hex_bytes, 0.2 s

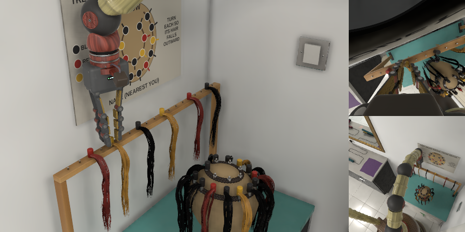R -150 460 821, 0 100 0, 83 0 55, 20. Base. Camera 1543, 0 45 89, 100 0 0

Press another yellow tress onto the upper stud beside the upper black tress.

8047FF805800800800FFE800800800
